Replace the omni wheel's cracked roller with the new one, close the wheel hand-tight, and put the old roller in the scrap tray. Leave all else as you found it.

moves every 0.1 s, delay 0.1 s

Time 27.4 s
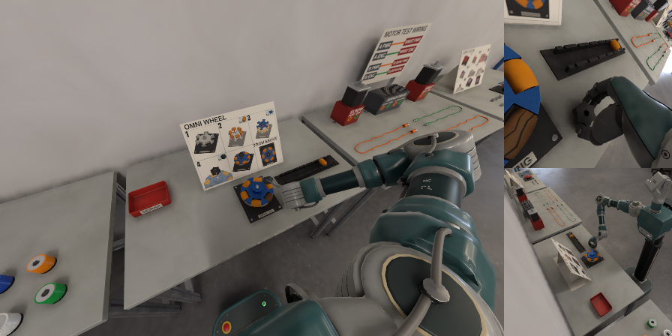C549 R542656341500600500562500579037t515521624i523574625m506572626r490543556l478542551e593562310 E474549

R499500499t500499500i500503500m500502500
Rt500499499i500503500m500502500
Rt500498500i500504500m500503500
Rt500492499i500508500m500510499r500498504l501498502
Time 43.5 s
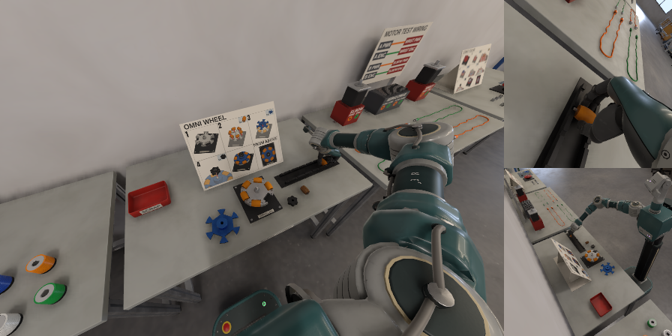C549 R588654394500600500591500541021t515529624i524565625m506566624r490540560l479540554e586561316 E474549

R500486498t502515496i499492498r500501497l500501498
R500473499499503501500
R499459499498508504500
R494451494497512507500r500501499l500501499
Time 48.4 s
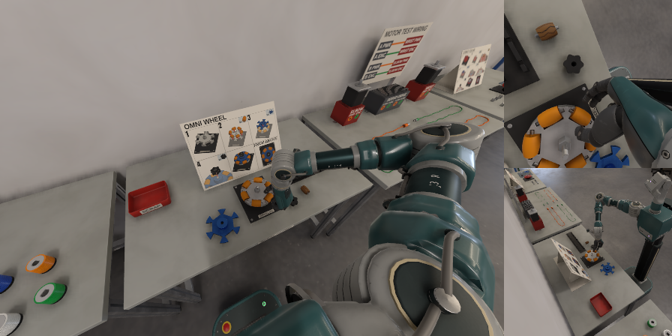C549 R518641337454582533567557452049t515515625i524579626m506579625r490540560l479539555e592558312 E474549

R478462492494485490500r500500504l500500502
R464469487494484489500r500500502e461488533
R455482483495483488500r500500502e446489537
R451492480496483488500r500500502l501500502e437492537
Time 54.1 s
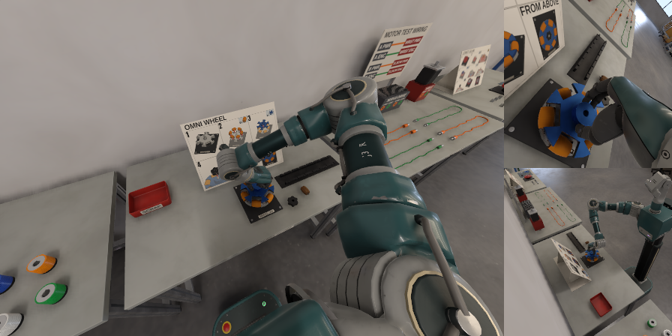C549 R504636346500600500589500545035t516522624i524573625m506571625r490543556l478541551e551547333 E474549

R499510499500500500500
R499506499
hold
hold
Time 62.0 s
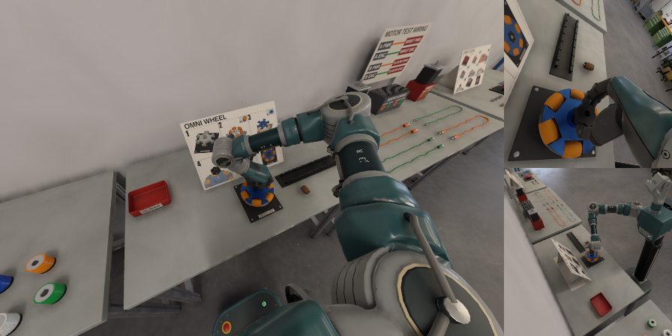C549 R504633347500600500600500504036t515522624i524572625m506573625r490543556l478542551e551554334 E474549

hold
R500499499500501500500t503513498i499494499m500495499
R499498499t501504500i500498500m500498500
R496498499t500499500i500501500m500501500
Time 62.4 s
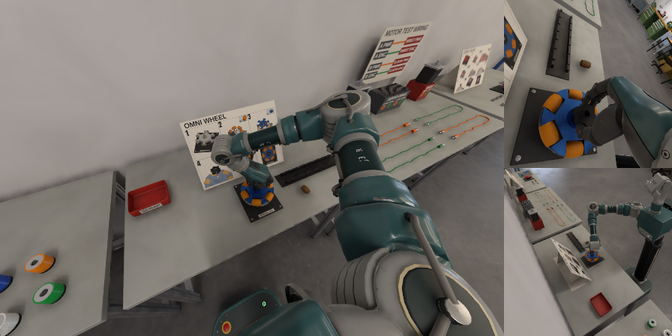C549 R504633347500600500600500501036t515521624i524572625m506573625r490543556l478542551e550554334 E474549

R493498499t500499500i500501500m500501500
R490498499500499500500t500498500i500501500m500501500
R488498497t500497500i500501500m500501500
R490498490t500494500i500503499m500502499r500499501l500499501
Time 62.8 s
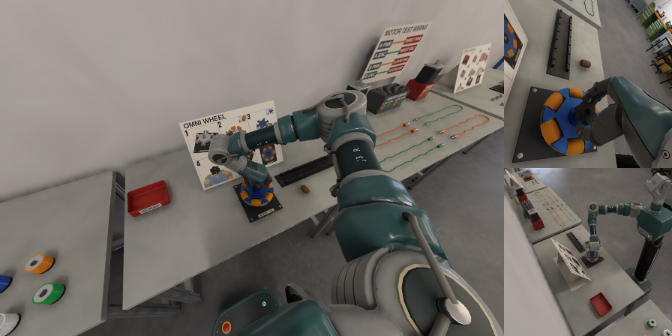C549 R501632347501600500600499501044t515520624i524579626m506579626r490543556l478542551e548554334 E474549

R492498482t500494500i499501499m500501499r500497503
R488498477i498497499r500498506l501498505
R481498478m500500499r500499504l501499504
R474499490i498489500m500499500r500500503l501498504
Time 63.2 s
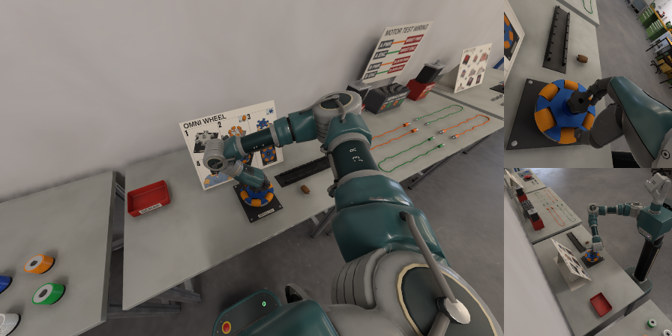C549 R498632341501600500600499501056t515514624i524589625m506581625r490540560l478540554e546554334 E474549

R471499505i499487500r500500502l500500504
R478500519i501488500r500500502
R488500527r500500502
R496500529i502499500r500500502l501500502
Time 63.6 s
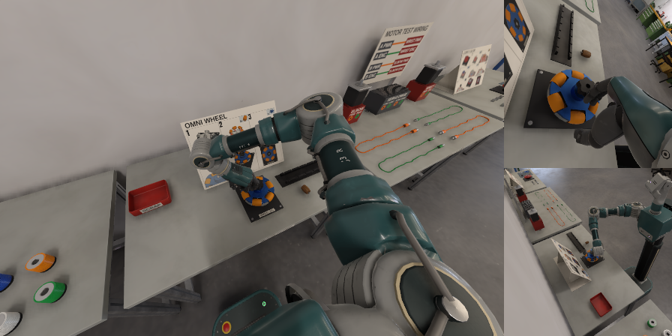C549 R489632344501600499600499501049t515513624i522576625m506580625r490540563l478539558e538555336 E474549

R502500530i501504500r500500502
R514502525i501505500m502505501r500500502
R525501514m501506501
R528500496r500500501
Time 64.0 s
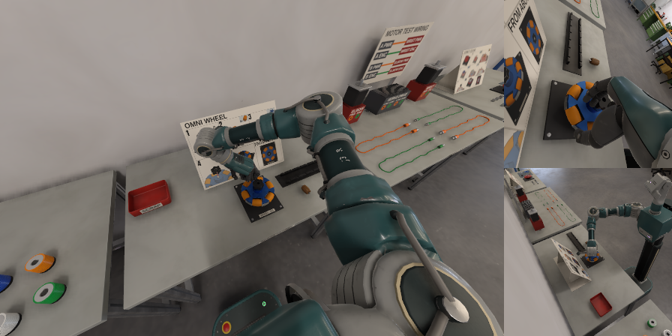C549 R492632355501600499600499501050t515513624i524579625m507578625r490540565l479539560e537555335 E474549

R522499481
R511499475m499501500
R502500474m498498500
R499499476m497494499
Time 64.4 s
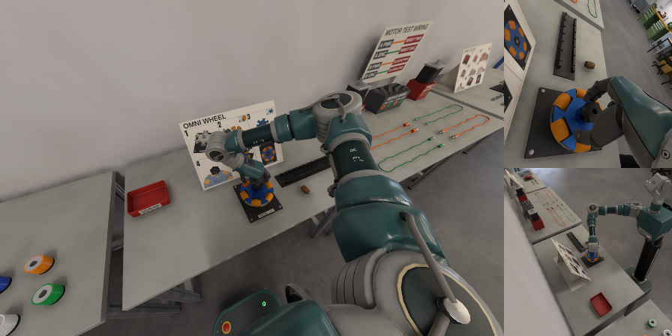C549 R499632349500600500600500502055t515513624i524580625m508587626r490540566l479539560e546554334 E474549

R498499476m498491499
R491500476i498495500m498492499
R481500478i497492500m500497500
R473500490i497489500m501501500
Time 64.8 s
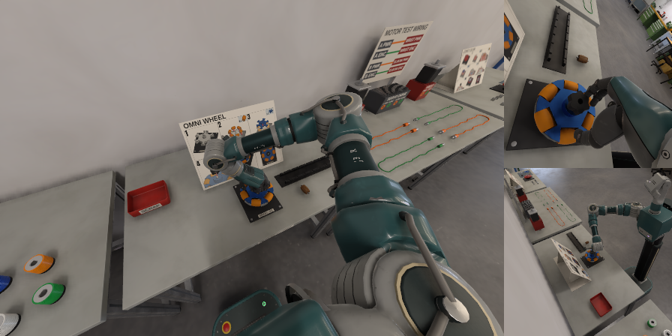C549 R498632341501600500600499501055t515513624i525588625m505579625r490540566l479539560e546555334 E474549

R471500505500500501500i499487500
R477500519i500488500
R487499527
R496500528i502501500
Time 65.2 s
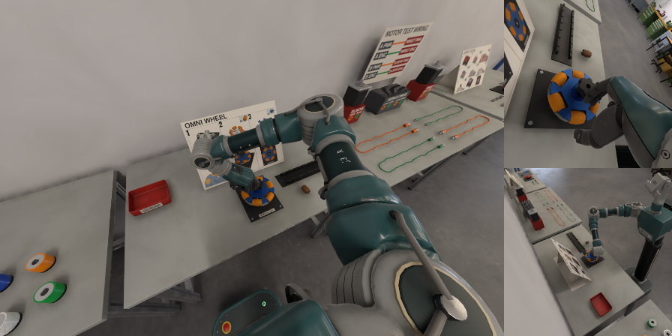C549 R489632344500600499600500501049t515513624i522575625m506580625r490540566l479539560e538556336 E474549

R502501530i502505500m501502501
R514502525
R525501515m501506502
R528500496m500505501
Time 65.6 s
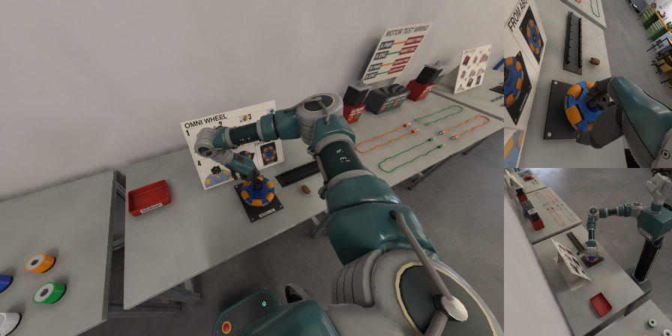C549 R492632355500600499600500501050t515513624i524579625m507578625r490540566l479539560e538556335 E474549

R522499481
R511499475m499500499
R502499474m498498499
R499500475m498494499
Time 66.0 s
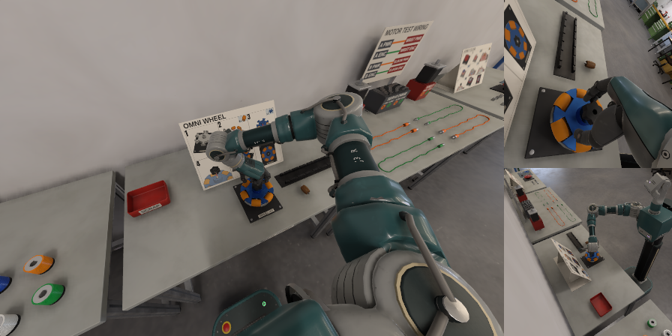C549 R499632349500600500600500502055t515513624i524580625m508587626r490540566l479539560e546555334 E474549

R498500476m498492499
R490500476m499492499
R481500479i498492500m500497500
R473500490i498489500m501500500
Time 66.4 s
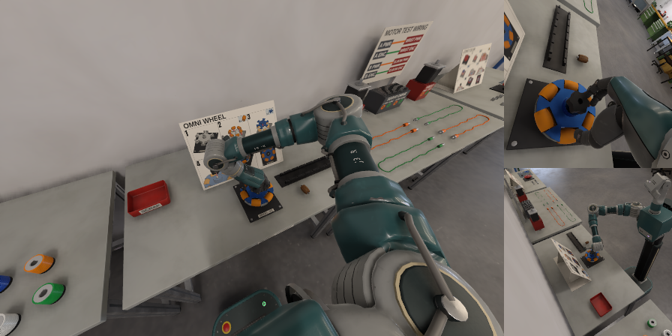C549 R498632341500600500600500501055t515513624i525589625m506579625r490540566l479539560e547556334 E474549

R471500505i499487500
R477500519i501487500m500502500
R487500527i501493500
R496500529i501500500
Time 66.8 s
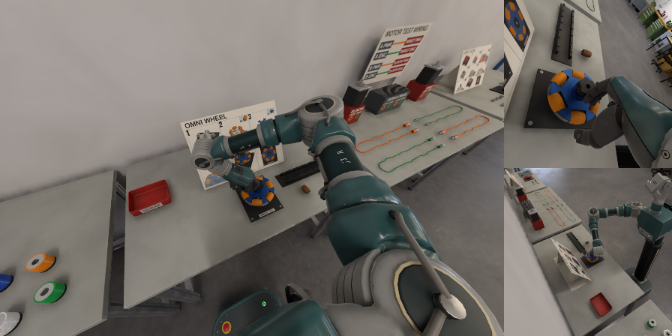C549 R489632344500600499600500501049t515513624i523575625m506580625r490540566l479539560e539557336 E474549

R502500530i501505500
R514501525
R525501515i501504500m502506502
R528500496m501506502
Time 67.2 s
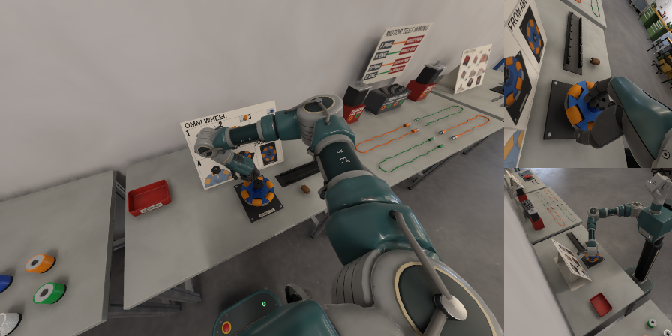C549 R492632355500600499600500501050t515513624i524579625m506578624r490540566l479539560e538556335 E474549

R522499481
R511499475m499500500
R502499476
R497500484m497494499
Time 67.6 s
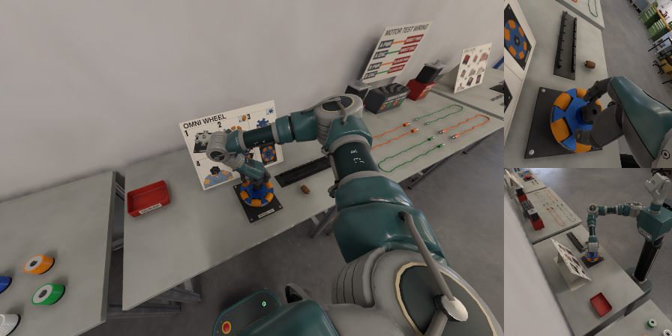C549 R500632349500600500600500502055t515513624i524580625m508587626r490540566l479539560e547556334 E474549

Rm498492498
Ri498496500m499491498
Rm499490498
Ri498494500
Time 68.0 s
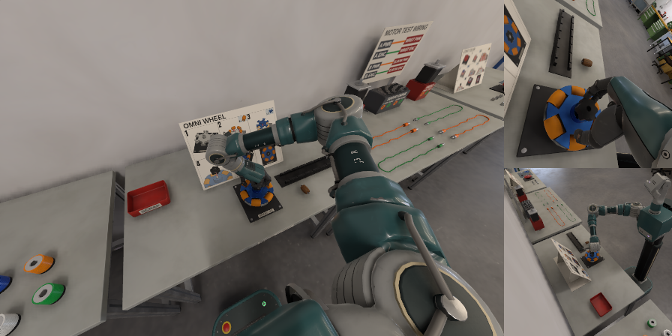C549 R500633347500600500600500501056t515513624i525584625m506585626r490540566l479539560e547556334 E474549

Rm500489498
Ri499493500m500488498
Ri499492500
R496499492i499491500m500487498
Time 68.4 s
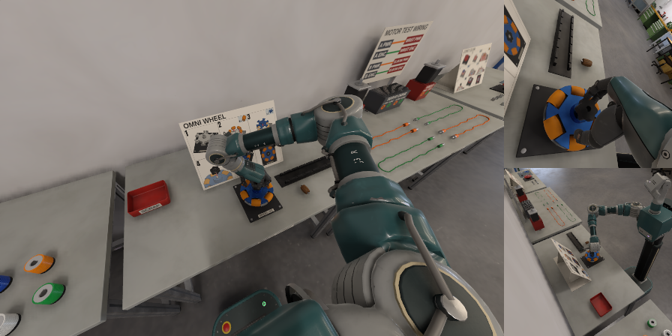C549 R500633347501600500600499501056t515513624i524584625m506584625r490540566l479539560e547556334 E474549

R497499484
R492499478i498490500m500488498
R483500477i498489500m501492498
R475500486i498487500m501503501
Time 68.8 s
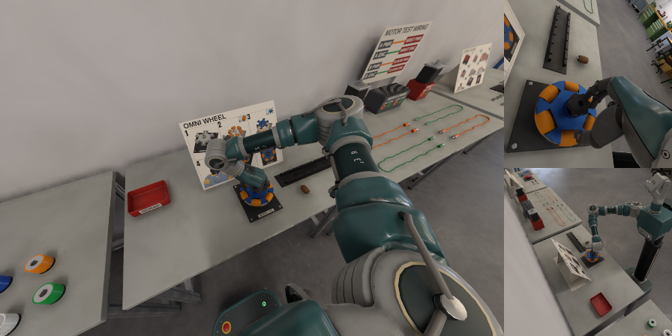C549 R499633341500600500600500501050t515513624i523586626m506572624r490540566l479539560e547556334 E474549

R470500500i500486499m501508501
R474500514i501489499m500508502
R484500523m500505501
R494500527i501505500
